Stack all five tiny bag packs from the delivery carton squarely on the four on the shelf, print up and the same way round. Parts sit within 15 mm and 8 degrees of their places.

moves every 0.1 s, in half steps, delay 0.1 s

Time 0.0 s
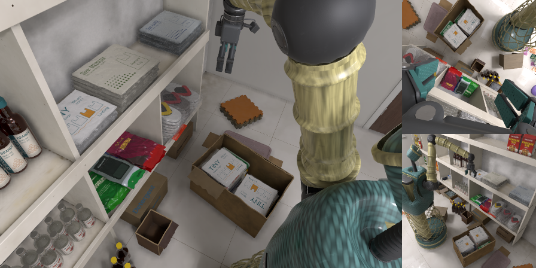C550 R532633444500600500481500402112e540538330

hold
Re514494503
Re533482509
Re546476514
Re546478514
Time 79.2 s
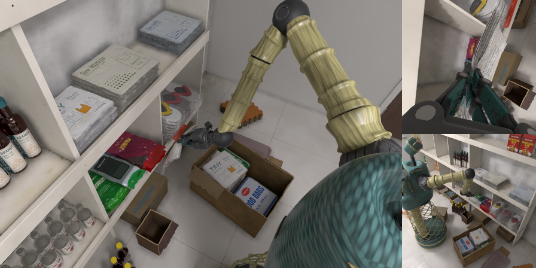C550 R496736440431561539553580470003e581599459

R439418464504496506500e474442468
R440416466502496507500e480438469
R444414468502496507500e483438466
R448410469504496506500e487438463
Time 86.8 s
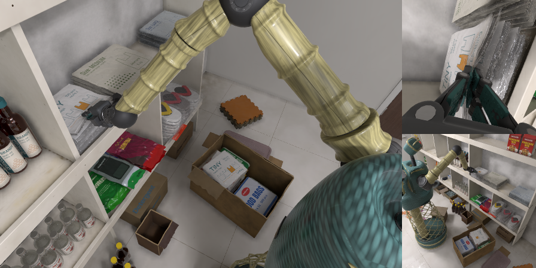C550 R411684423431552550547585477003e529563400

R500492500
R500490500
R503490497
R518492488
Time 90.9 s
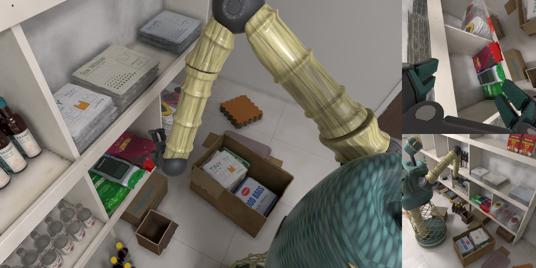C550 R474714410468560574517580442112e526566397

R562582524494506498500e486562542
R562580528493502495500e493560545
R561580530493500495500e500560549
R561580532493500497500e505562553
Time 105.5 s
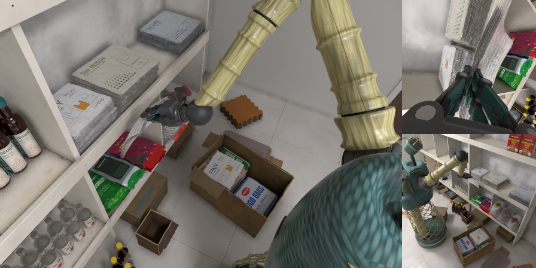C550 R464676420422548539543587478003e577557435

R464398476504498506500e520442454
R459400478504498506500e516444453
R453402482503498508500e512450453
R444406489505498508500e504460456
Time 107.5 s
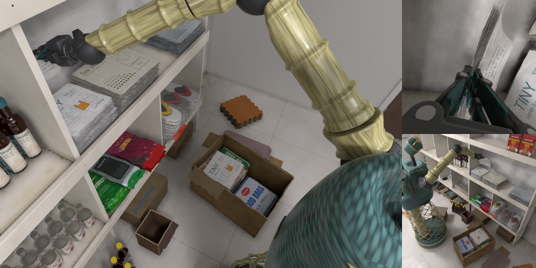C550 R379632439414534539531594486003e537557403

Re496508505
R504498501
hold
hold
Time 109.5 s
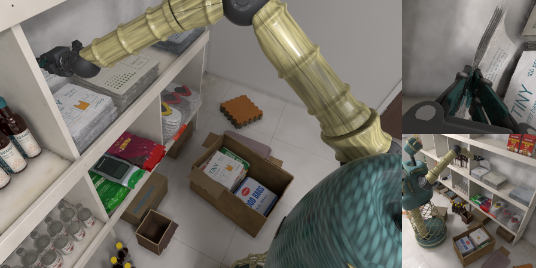C550 R379641439419534547531594486003e530562399

R544550481500500496500e514498520
R551550474498500495500e517494517
R552550475496500494500e517492513
R552552477495500492500e513494509
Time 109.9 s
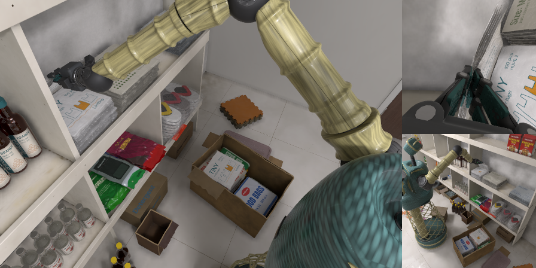C550 R389653435420538547534593484003e532562403

R550554476495500490500e510494508
R547554477497500490500e508498507
R542550480497500492500e505498504
R540548481495500492500e503500503
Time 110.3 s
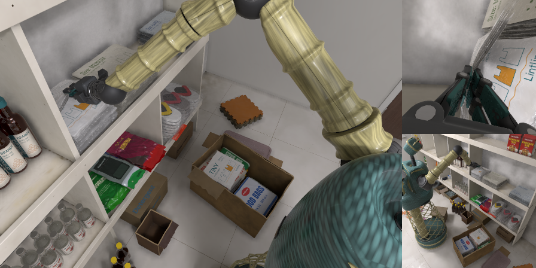C550 R399665430423544546540590482003e535561405

R537544482495500490500e502500505
R534544483497500490500
R532542484497500492500
R527538487496500494500
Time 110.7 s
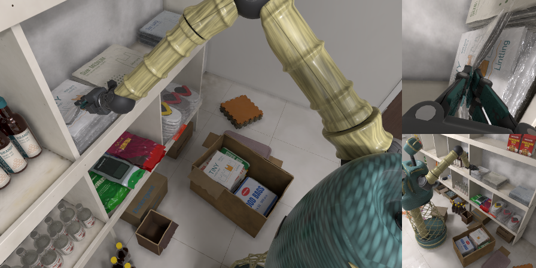C550 R407675426426550544546586479003e535561406

R516522493498500495500
hold
hold
R501498498
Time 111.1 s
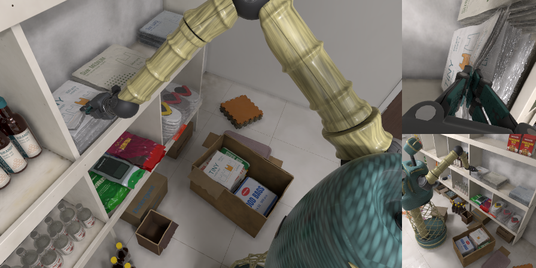C550 R410679425427553544548585478003e535562406

hold
hold
R501498498
hold
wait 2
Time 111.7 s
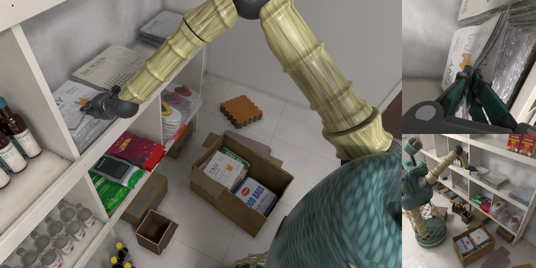C550 R410679425427553544548585478003e535561406

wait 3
R499504497
R497506497500502500500
R499506497
R498502499500502500522
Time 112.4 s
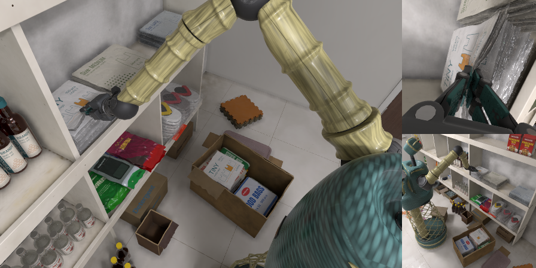C550 R410680425428553544548585477003e534562405

R500496500
R500492500
R500490500e507496505
R503490497
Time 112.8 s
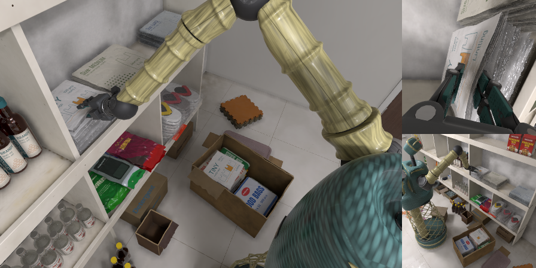C550 R410679425428553545548585477028e534561404

R517492489
R531492480500500500503
R540488475
R544484476500498500518e530474505
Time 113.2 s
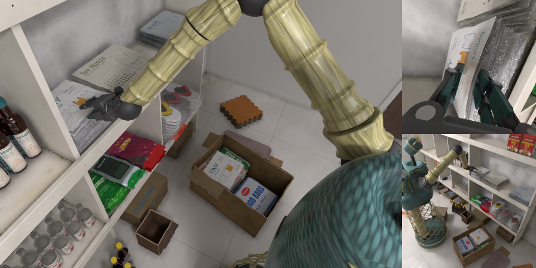C550 R414677422428553545548585477031e536559405

R551474479497496497500e544464508
R555462485493496495532e554450504
R557448490492494493500e563440497
R559442493490492492539e570436491
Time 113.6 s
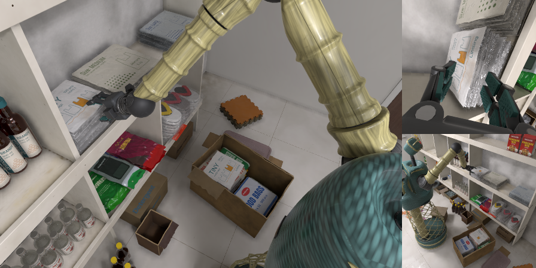C550 R426671418428556541550583476072e545551406

R557440496490494492500e572434481
R555442497491494490526e567438472
R544452498493494491500e553448469
R532466500496496494500e537462471
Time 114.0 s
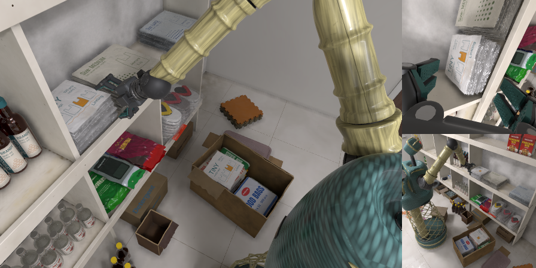C550 R438658417429562534557578474112e561537403

R515484499497498497500
R504496500
R500500500
hold
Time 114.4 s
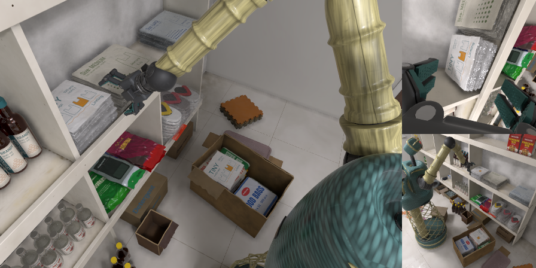C550 R441655417430564531558577473112e566532399

R503498497
R521504489
R544512481
R565516471e539498532
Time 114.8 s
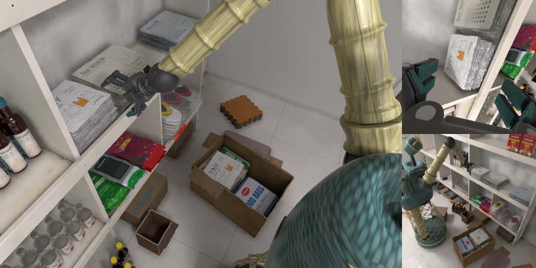C550 R444656415430564532559576473112e567532400

R576520465e544500536
R579522462e543500532
R574522464e537500525
R558516471e529500520
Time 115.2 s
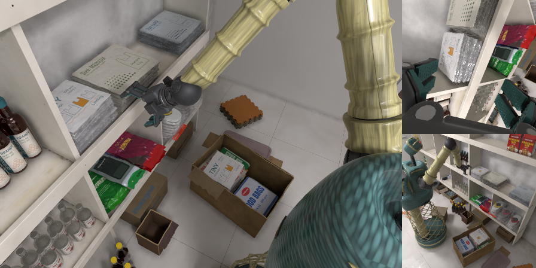C550 R461660408430564532558577473112e576532407

R542512480e519500512
R521506489e509500504
R506502496
hold
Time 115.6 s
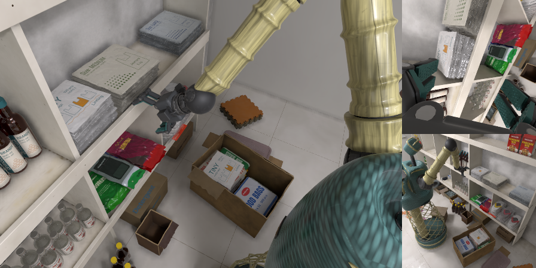C550 R469662404430564532558577473112e581532410

hold
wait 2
R500500500
R499504504
R497508507
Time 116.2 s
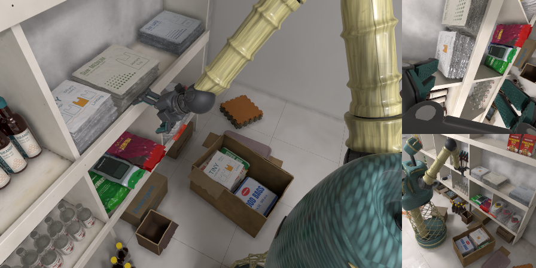C550 R468662405430564532558577473112e581532410

R494512510498502499500
R492516514e486510508
R493520519497502501500e485514511
R493526523497504501500e485518518
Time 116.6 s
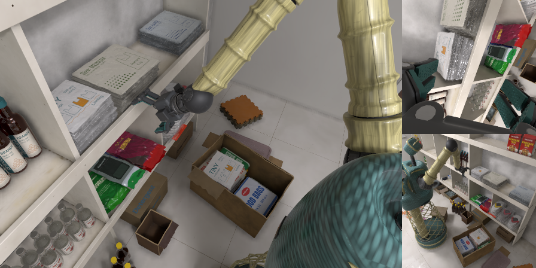C550 R467665407431565532558576472112e578535412

R493530529497504501500e482524519
R491536533497504501500e479526520
R491540535497506501500e478530524
R491544539497506501500e477532526
